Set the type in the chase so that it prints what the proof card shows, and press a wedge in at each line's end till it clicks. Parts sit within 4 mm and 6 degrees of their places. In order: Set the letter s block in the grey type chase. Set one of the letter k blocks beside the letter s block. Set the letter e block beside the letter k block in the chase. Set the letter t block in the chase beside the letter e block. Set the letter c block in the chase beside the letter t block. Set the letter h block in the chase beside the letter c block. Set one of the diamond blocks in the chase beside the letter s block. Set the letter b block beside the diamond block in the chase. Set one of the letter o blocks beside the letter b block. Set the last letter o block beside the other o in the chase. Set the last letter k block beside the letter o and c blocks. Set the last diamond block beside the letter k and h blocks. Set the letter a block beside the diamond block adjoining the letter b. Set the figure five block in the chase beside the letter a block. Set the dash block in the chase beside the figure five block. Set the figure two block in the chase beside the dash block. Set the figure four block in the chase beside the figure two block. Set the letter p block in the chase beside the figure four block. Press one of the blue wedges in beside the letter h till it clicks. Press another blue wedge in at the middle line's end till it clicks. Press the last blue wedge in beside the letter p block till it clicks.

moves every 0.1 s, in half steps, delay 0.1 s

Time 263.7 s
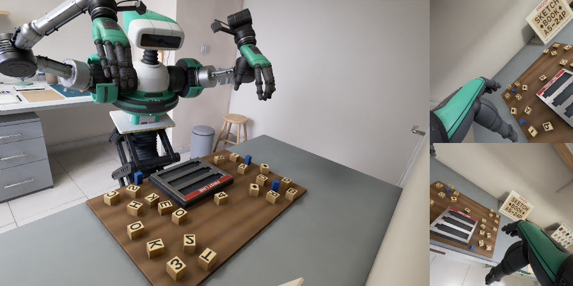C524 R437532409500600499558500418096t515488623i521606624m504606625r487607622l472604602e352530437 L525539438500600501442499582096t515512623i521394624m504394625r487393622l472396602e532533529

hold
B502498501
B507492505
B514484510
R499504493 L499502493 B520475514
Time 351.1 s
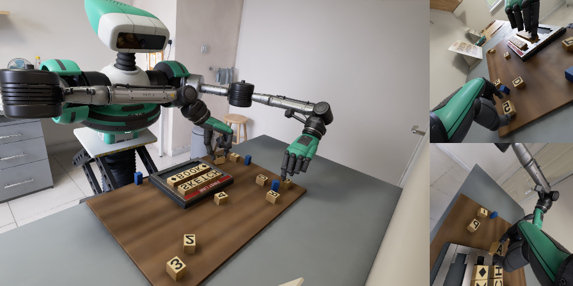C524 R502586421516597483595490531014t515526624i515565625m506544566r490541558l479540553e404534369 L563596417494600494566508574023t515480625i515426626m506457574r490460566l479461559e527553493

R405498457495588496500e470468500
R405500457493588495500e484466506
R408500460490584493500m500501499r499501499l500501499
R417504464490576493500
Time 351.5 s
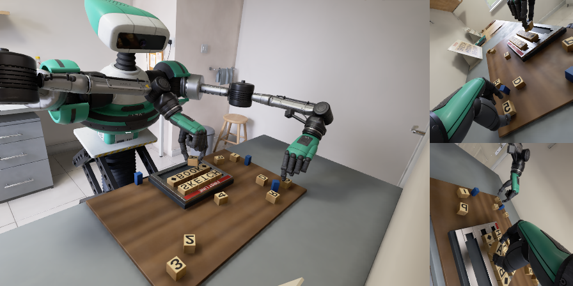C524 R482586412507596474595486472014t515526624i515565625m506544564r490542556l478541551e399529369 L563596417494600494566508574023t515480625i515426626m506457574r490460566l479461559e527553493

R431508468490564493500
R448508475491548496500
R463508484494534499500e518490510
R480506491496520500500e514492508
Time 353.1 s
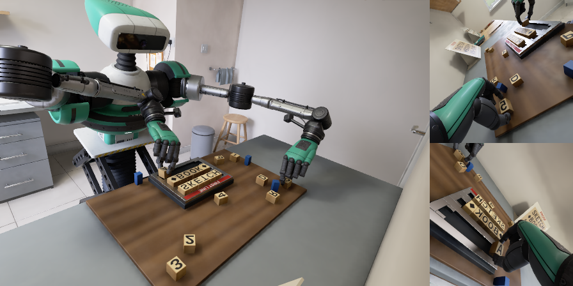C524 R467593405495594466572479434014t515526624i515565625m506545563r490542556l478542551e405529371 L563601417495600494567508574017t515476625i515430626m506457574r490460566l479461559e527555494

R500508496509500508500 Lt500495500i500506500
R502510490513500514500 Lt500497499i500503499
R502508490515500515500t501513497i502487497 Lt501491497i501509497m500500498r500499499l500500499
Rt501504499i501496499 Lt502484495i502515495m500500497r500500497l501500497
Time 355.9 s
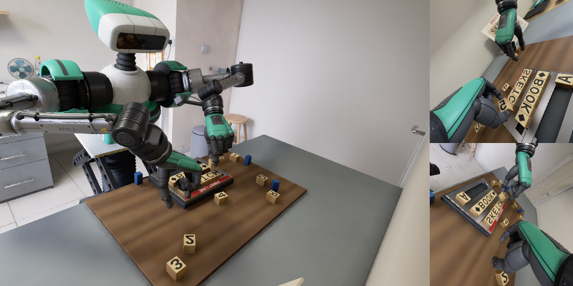C524 R484589363516598489554501584023t515520624i515573626m506543574r490540566l478539559e390550363 L497587412510599488464515592014t515473624i515433625m506455562r490458556l478458551e527534510

R528512434491418492500 L393502491488448502500e460464356
R524524445488432493500 L407508493491454501500e455474367
R517528460489450495500 L433508495493466501500e458488399
R511526474490466498500 L453508497497478501500e468496432
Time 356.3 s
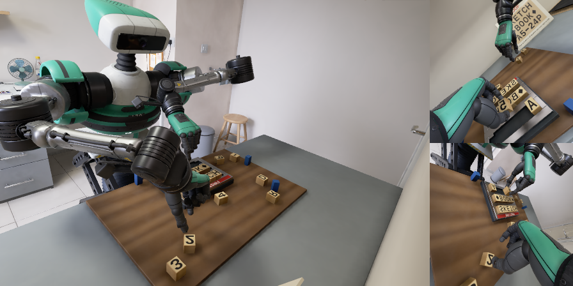C524 R490591350526596495504504600023t515520624i515573626m506543574r490540566l478539559e412551370 L477588410515598485435521573014t515473624i515433625m506455562r490458556l478458551e519529485

R504520485494480499500 L474506500499488502500e480502461
R504508491496490500500 L487502499500494500500e487498479
R502502496
hold
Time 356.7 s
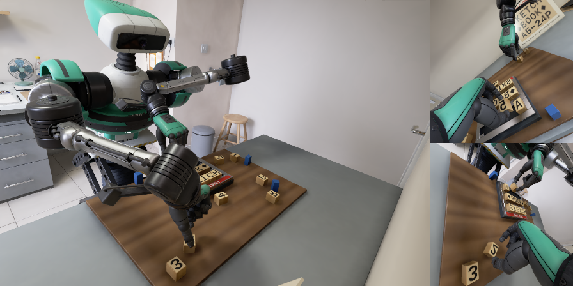C524 R491595347527596496491507599023t515520624i515573626m506543574r490540566l478539559e418551373 L472589410516598485429522567014t515473624i515433625m506455562r490458556l478458551e516528480

hold
Lt501483495r500499500
hold
L500506500502498501500
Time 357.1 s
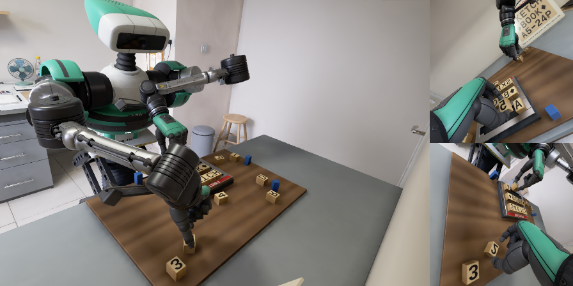C524 R491595347527596495491508599023t515520624i515573626m506543574r490540566l478539559e418551373 L472589410516598485429522567014t515473624i515433625m506455562r490457556l478458551e516528480

L500516500503498503500
L500524500
L501524498
L497516501
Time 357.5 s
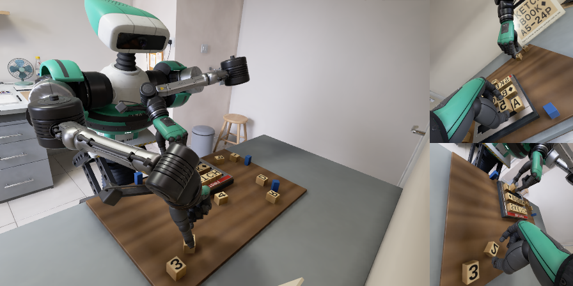C524 R491595347527596495491508599023t515520624i515573626m506543574r490540566l478539559e418551373 L472593410514598487428520567013t515473624i515433625m506455562r490457556l478458551e516531479

L493508506
L491506505503500503500
L496508498508500508500
L501508492512500512500
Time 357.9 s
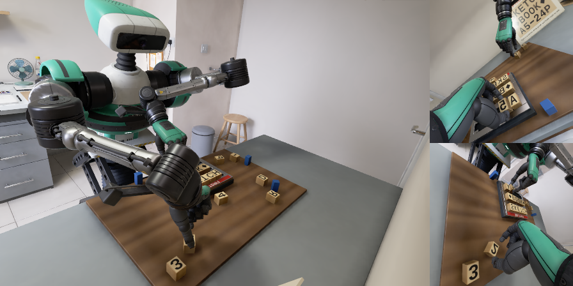C524 R491595347527596495491508599023t515520624i515573626m506543574r490540566l478539559e418551373 L471595410513598488428518567013t514472624i515433625m506455562r490457556l478458551e516532478

L504508491513500514500t501485496
L503506493512500514500t500493498i501508498
Lt500499500i500499500
L500500500t500501500
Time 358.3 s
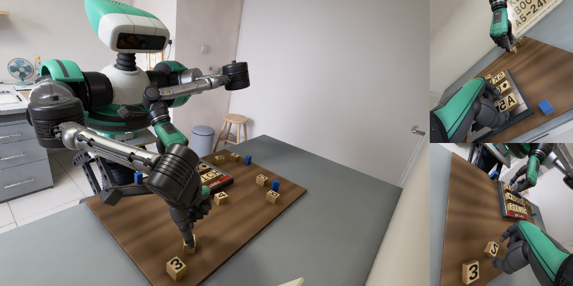C524 R491595347527596495491508599023t515520624i515573626m506543574r490540566l478539559e418551373 L471596409504600496427506568014t514473624i515433625m506455562r490457556l478458551e518534479

L499500502t500501500i500498500
Lt500502500i500498500
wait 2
L500490500t500502500i500501500
L501480503500502500500t500504500i500499500e499484508
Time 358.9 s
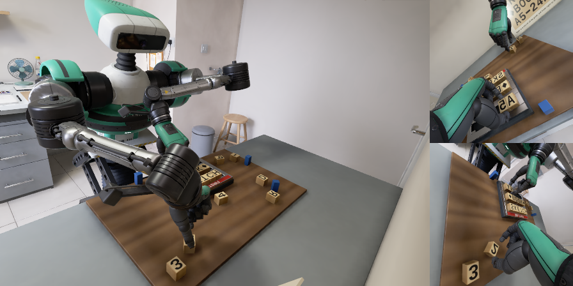C524 R491595347527596495491508599023t515520624i515573626m506543574r490540566l478539559e418551373 L471596409504600496427505568017t514475624i515429625m506455562r490457556l478458551e518534479

L508470508501514498500t500505500i500498500m500501503r500501502l500501501
L516470513501528498500t501503500m500501506r500500504l501503503
L529476523501548498500r500501503l501502505
L540486533503566497500m500500506r500502506
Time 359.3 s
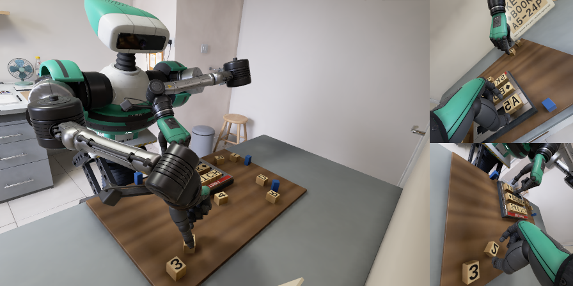C524 R491595347527596495491508599023t515520624i515573626m506543574r490540566l478539559e418551373 L473591411504600496437506577022t515479624i514428625m506456567r490458559l478461553e522532489

L550494541504580495500m500500506r500502505e544530645
L553498544504588495500m500500502r500501505l500500502e530536652
L553498544503590497500m500500502r500500502e513536641
L551498544505586498500m500500502r500500502l500500502e502538612
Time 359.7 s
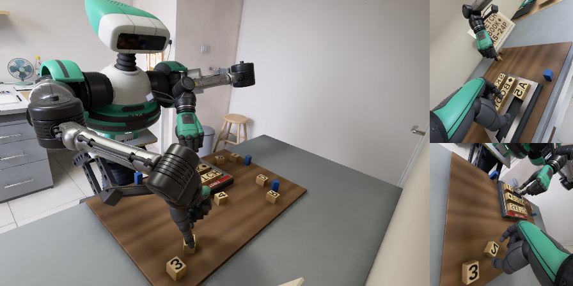C524 R491595347527596495491508599023t515520624i515573626m506543574r490540566l478539559e418551373 L483590419505600496488504599022t515479624i515427625m506456572r490460565l478461557e528539517

L550500541505582498500
R498500499 L549500538503582497500l501500502
L551500539503584497500
L554500543506590496500
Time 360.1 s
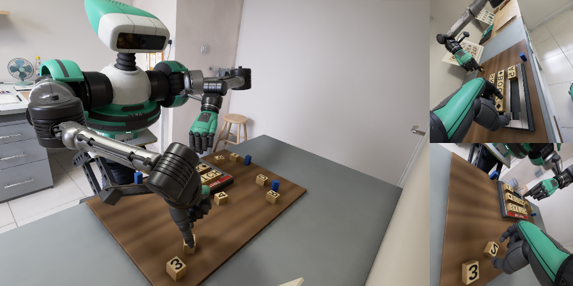C524 R491595347527596495491508599023t515520624i515573626m506543574r490540566l478539559e418551373 L493590427506600495544502590022t515479624i515427625m507456574r490460566l479461559e528546531

L553500544508594497500
L555500545508596497500e507508475
L555500545508596497500e508502462
L555498545508596497500e508500456
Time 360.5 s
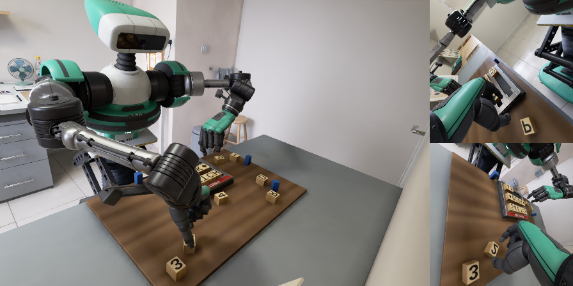C524 R491595347527596495491508599023t515520624i515573626m506543574r490540566l478539559e418551373 L504590436506600495589497545022t515479624i515427625m507456574r490460566l479461559e528548528

L555498545509596495500e507500453
L555498545509596495500e505498452
L552504542509590495500e504496456
L544516539509580495500
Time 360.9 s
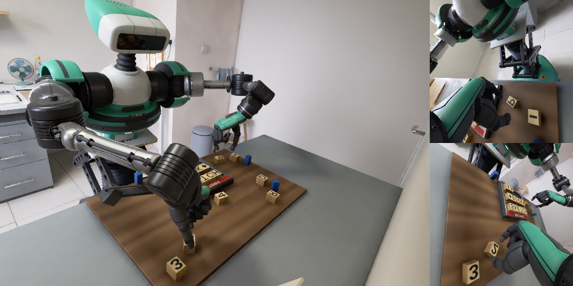C524 R491595347527596495491508599023t515520624i515573626m506543574r490540566l478539559e418551373 L515590445505600494598494481022t515479624i515427625m507456574r490460566l479461559e529548520

L537526531507564494500
L527528523506546496500
L518524514506530496500
L508516508503516497500e500496496
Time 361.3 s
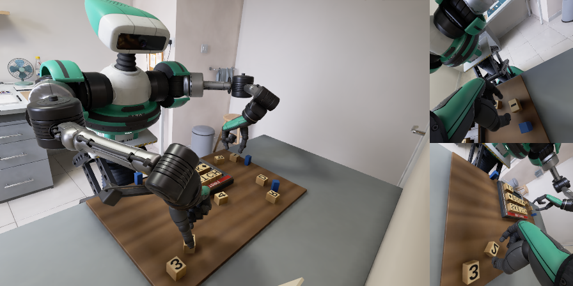C524 R491595347527596495491508599023t515520624i515573626m506543574r490540566l478539559e418551373 L522595451505600495582493443022t515479624i515427625m507456574r490460566l479461559e530550517

L503506503501508498500e499488497
L501500503
hold
hold
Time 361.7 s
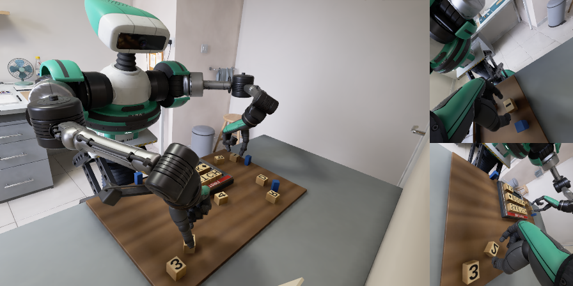C524 R491595347527596495491508599023t515520624i515573626m506543574r490540566l478539559e418551373 L523596451506600495579492439022t515479624i515427625m507456574r490460566l479461559e530548517

hold
L498508499501498498500
L498516499
L500520500502498501500
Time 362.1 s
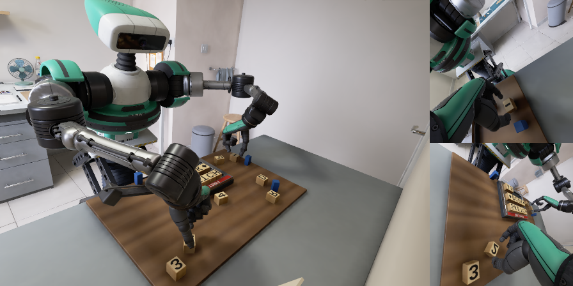C524 R491595347527596495491508599023t515520624i515573626m506543574r490540566l478539559e418551373 L523598451507600496579492440022t515479624i515427625m507456574r490460566l479461559e530549516

L500518500t500498500i500502500
L500514500500498500500t500496500i500504500
L500508500i500504500
L500502500t500497500i500504500
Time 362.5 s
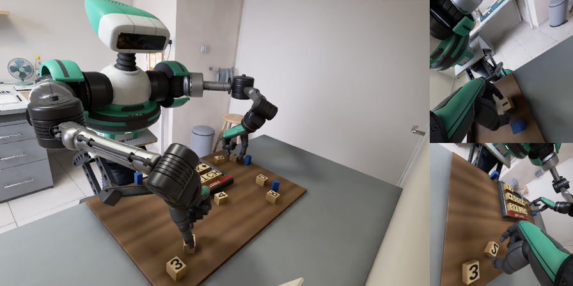C524 R491595347527596495491508599023t515520624i515573626m506543574r490540566l478539559e418551373 L523601451506600496580493440018t515476624i515430625m507456574r490460566l479461559e530550516

Lt500497500i500505500
hold
L496496498t500501500i500501500
L486482492498502499500t500494499i501507498m500500499r500500499l500500499
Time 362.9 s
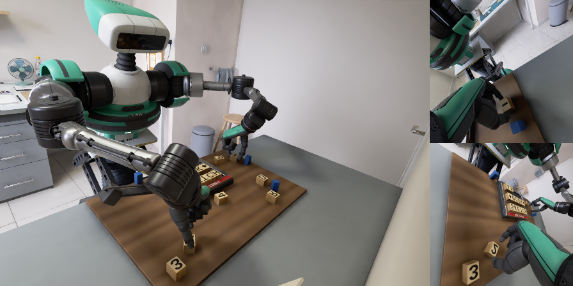C524 R491595347527596495491508599023t515520624i515573626m506543574r490540566l478539559e418551373 L523601451506600496580493440016t515475624i515432626m507456574r490460566l479461559e530550516

L472464479t501487497i502513496m500500497r500500497l500500497
L453440462497504497500t502483495i503516495
L435428448497504497500i502514496m500500497r500500497l501500497e495466450
L420432437496506494500t501483496i502515496m500500497r500500497l501499498e491460440
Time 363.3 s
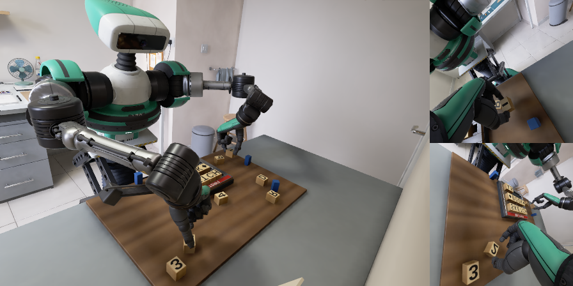C524 R491595347527596495491508599023t515520624i515573626m506543574r490540566l478539559e418551373 L515590444508599494578490439013t515473624i516434625m507456571r490460563l479461556e529546510

L412450432496506494500t501484496m500500497l501499498
L408470430493506495500m500500497r500500497l500500498
L408486430493506495500t501485496i502516495m500500497l500500498e479484421
L408494430493506495500m500500497r499500497l500500498e474486419
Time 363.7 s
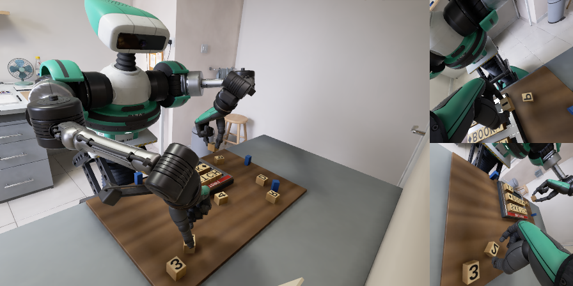C524 R491595347527596495491508599023t515520624i515573626m506543574r490540566l478539559e418551373 L497583430512599490575485436013t515473624i515433625m507456567r491460560l479460553e526541495

L411500429495506496500e468486419
L418510437495506496500m500500497r500499498l500499499e466492427
L432522447495504496500e470500439
L449530461494504498500e478508456
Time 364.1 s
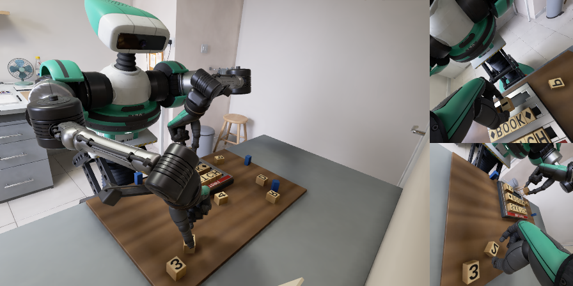C524 R491595347527596495491508599023t515520624i515573626m506543574r490540566l478539559e418551373 L480585417515598487572480433013t515473624i515433625m507456563r490459557l479459552e519539479

L468528473m500499499r500499499l500499499
L482520486
L492510494498500499500
L496504498r499499499
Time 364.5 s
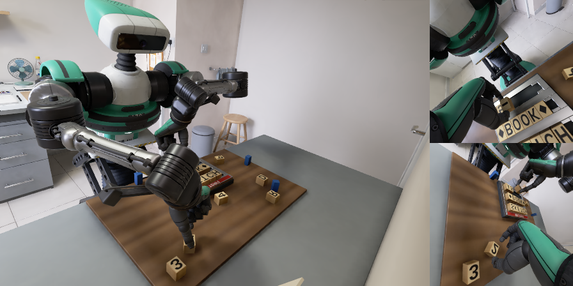C524 R491595347527596495491508599023t515520624i515573626m506543574r490540566l478539559e418551373 L475589413516598486571479433014t515473624i515433625m507455562r490458557l478458551e517541475

hold
hold
hold
R498502499 L499510502502500501500
R499506497497500501500 L497518501504500502500
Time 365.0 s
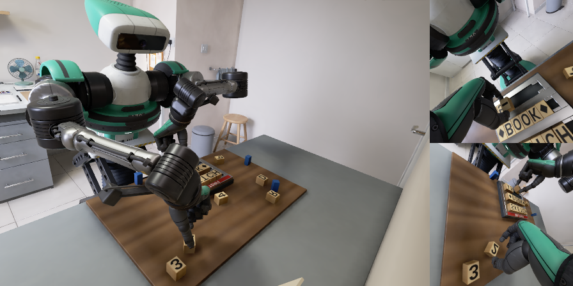C524 R491595347527596495491508599023t515520624i515573626m506543574r490540566l478539559e418551373 L475590413516598486571479433014t515473624i515433625m507455562r490458556l478458551e517541475

R497512497 L498524499504500502500
R499514497 L498520499
R499514497500498500500 L495514502
R500512500t500503500i500496500 L491508507499500502500
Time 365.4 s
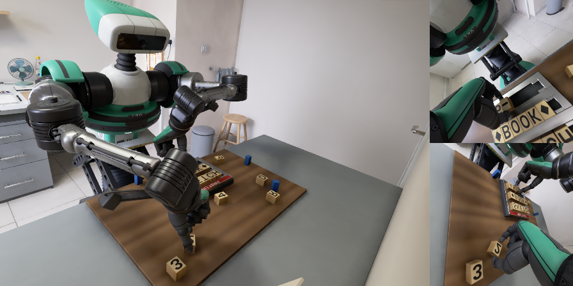C524 R491598347527596494491509599023t515520624i515573626m506543574r490540566l478539559e418553373 L474594413515598487571480433014t515473624i515433625m507455562r490458556l478458551e517544474

R499510502t500505500i500494500 L495506502504500506500
R499506502t500505500i500494500 L500506496509500510500
R500504500t500504500i500494500 L501508492513500514500
Rt500504500 L502508490513500514500t501488497i502511497
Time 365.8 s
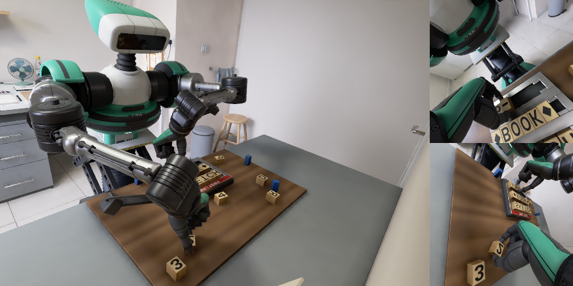C524 R491600347527596494490509599016t515525624i515568626m506543574r490540566l478539559e418553373 L474596413509599492572488432014t515474624i515434625m507455562r490458556l478458551e516546473

R500500500t500504499i500495498 L502504494509500508500t500496499i500504499e492506488
Rt501510498i502489497m500500497r500500498l501501498 L500502500505500504500t500501500i500499500
Rt502517495i503483494r500500497 Lt500501500i500499500
Rm500500497l501501497 Lt500502500i500499500
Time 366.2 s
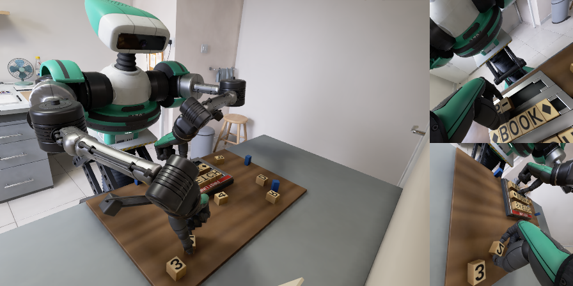C524 R491600347527596494490509599014t515525624i516566625m507543572r490540564l479540558e418553373 L474596413504600497573495432017t515475624i515432625m507455562r490458556l478458551e515547471

Rt501518495i502483495m500500497r500500497 Li500499500
Rm500500497r500500497l500500498 Li500499500
Rm500500497r500500497l500500498
Rm500500497r500500497l500500498 L500498500i500499500
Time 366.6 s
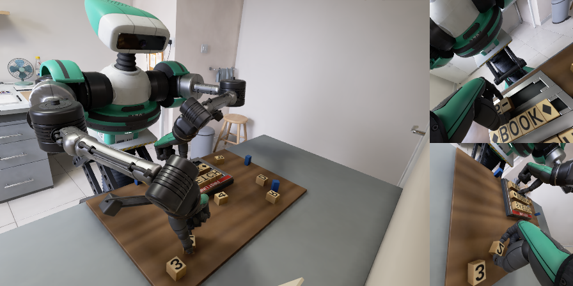C524 R491600347527596494490509599014t515526624i515566625m507543569r490540561l479540555e418553373 L474596413504600497573495432018t515477624i515432625m507455562r490458556l478458551e515547471

L500490500
R499498502m500500497r500501497l500501498 L500478500t500501500i500498500m500500501r500500501l500500501
R498486514500496500500 L511464505500490500500t500503500i500497500m500501505r500500503l500502504
R494470534498490499500m500500497l500501498e469484482 L525454507499478502500i500497500m500501506r500501503l500501503
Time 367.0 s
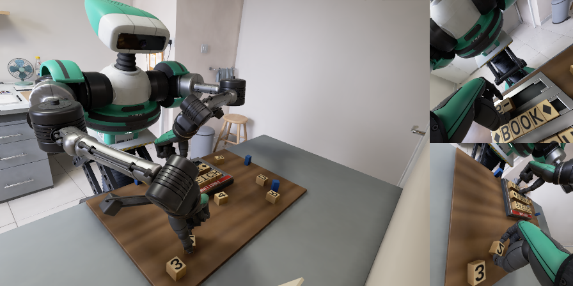C524 R491599347527596495489509599014t515526624i515566625m507544565r490541558l478541553e417553372 L475593413504600497574495433020t515477624i515429625m507455564r490458557l478459552e516546472

R488450564496482498500m500501498r500501499e450476474 L552456511499458502500m500500506r500502507l501502505e529480549
R483438591496476498500e446472474 L572464516498440504500i500499500m499500506r500501505l500500503e537486570
R478440612496468498500e452476479 L592478520498424504500m499500505l500500503e545496589
R476452627496464498500t502517496m500501499r499501499l500501499e464482487 L602488522499414506500m500501504r500500502l500500502e544504600
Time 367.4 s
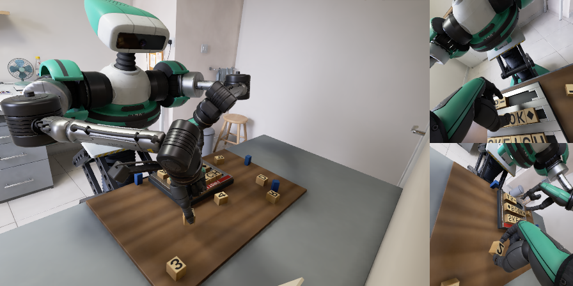C524 R488588364529596496474512596014t515526624i515566625m507544563r490542557l478541551e407548368 L488585415503600498594496466022t515479624i515427625m506456572r490459564l478460557e523543485

R477470634496462498500e475490492 L607496520500410504500m500500502r500500502e535506602
R476482636495460496500e488492497 L607498520500410504500l501500501e526504601
R475492635495460496500e500496500 L596500520500420504500r500500501l501500501e517504588
R475496635495462496500e509496504 L583498519499430502500e510502574
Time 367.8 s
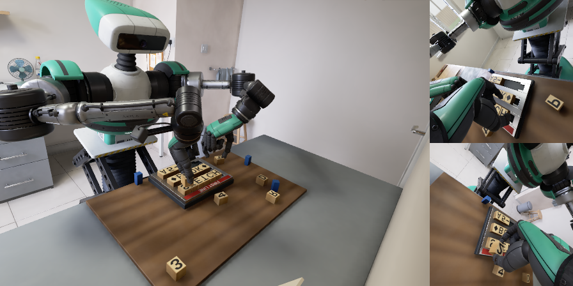C524 R484584391532595499450518585015t515526624i515566625m507545562r490543556l478542551e404546366 L509585419500600500596500527023t515479624i515427625m506457574r490459565l479460559e529544504

R477504623497466497500e518498508 L562498513500446500500e505500554
R481512605497470497500e522500509 L543500507500462500500e503500538
R486518579496476498500e521506507 L524500504500478500500
R490518554498484499500e517502507 L513500501500490500500
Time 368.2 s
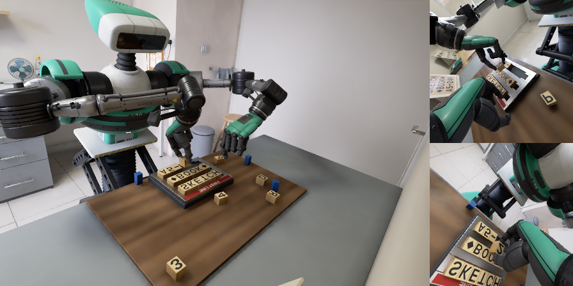C524 R480586413534594502434522571015t515526624i515566625m507545562r490543556l478542551e408546368 L519585421500600500584500554023t515479624i515427625m506457574r490460566l479460559e529545513

R495512533500490500500e509502504
R497506518
L499502502500500500500
L500498500
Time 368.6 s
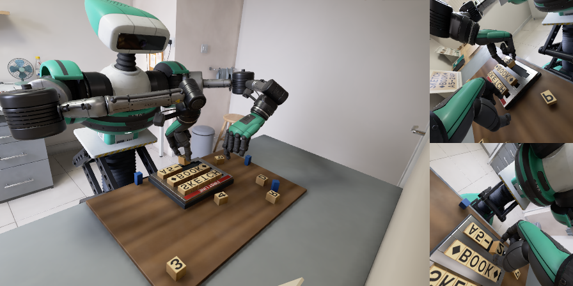C524 R479588418533594504430522568015t515526624i515566625m507545562r490543556l478542551e409546369 L520585421500600500583500555023t515479624i515427625m506457574r490459566l479460559e529545513

hold
hold
hold
R498510499502498496500
R498522499
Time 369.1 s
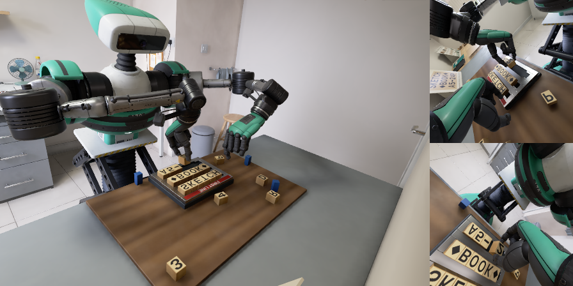C524 R479589418534594504430522568015t515526624i515566625m507545562r490543556l478542551e409547368 L520585421500600500583500555023t515479624i515427625m506457574r490459566l479460559e529545513

R498526499503500497500
R497522501
R494514504
R491508505
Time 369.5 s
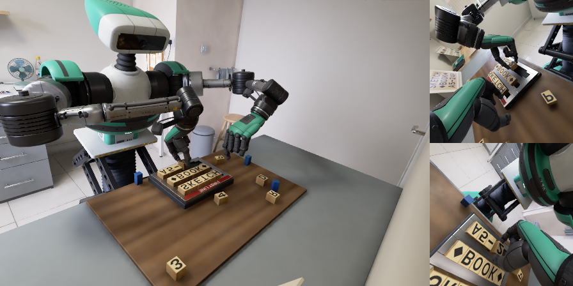C524 R479593418535593506431522569015t515526624i515566625m507545562r490543556l478542551e407549368 L520585421500600500583500555023t515479624i515427625m506457574r490459566l479460559e529545513

R495506502503500503500
R500506496509500510500
R502508490513500514500
R504508491513500514500t502513497i502488497
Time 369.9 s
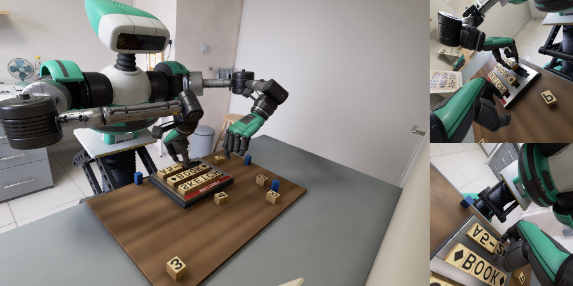C524 R478595417530595511430515569015t515526624i515565625m507545562r490543556l478542551e408551368 L520585421500600500583500555023t515479624i515427625m506457574r490459566l479460559e529545513

R502506494509500510500t501504499i501496499
R501504498t500499500i501500500
Rt500499500i500501500
Rt500498500i500502500
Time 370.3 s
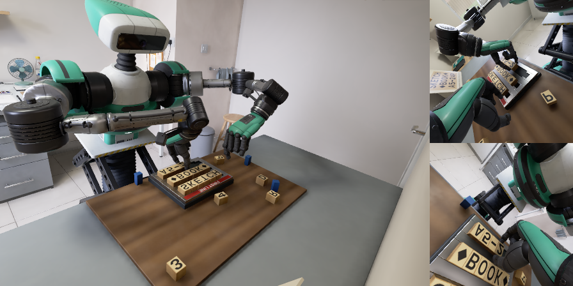C524 R478595417526596515429508570017t515524625i515566625m507545562r490543556l478542551e410553368 L520585421500600500583500555023t515479624i515427625m506457574r490459566l479460559e529545513

Rt500498500i500503500
Rt500497500i500504500
R498502499t500498500i500505501
R498496499t500499500i500505501 L497498492498500499500
R498486499 L493498480494500498500
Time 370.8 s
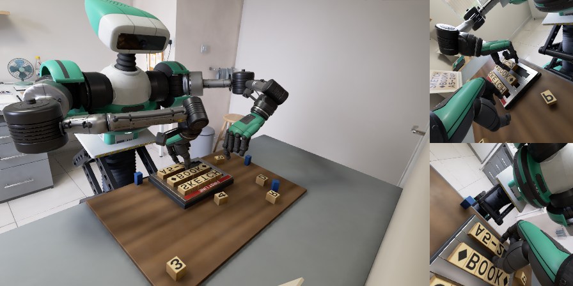C524 R478595417526596514429508570021t514521624i515569625m507545562r490543556l478542551e410553368 L520585421500600500583500555023t515479624i515427625m506457574r490459566l479460559e529545513

R497472497501506503500t500498500i500507500m500499504r500498502l500499501e496482498 L486500461491500496500
R491456490502520505500t501499500i500503500m500499506r500498506l501497503e481476494 L481500444486500496500
R483454479506540511500i500501500m500500506r500500505l501498506e462482486 L473506425483498495500
R474460469509560515500m499500506r500500503l501499504e440488478 L471514411479498493500
